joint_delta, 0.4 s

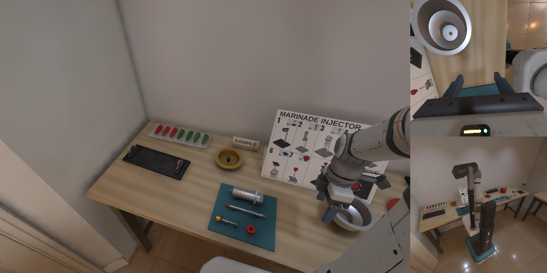R joints 16 6 133 -7 50 82, 359 -107 146, -17 -5 -98, -98 4 17, 72. Torso joints 516. Base. Head 16 43. Camera 3 173 693, 70 20 -68, 27 -96 0

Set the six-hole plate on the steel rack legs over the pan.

R679531459510495397500 B500500500
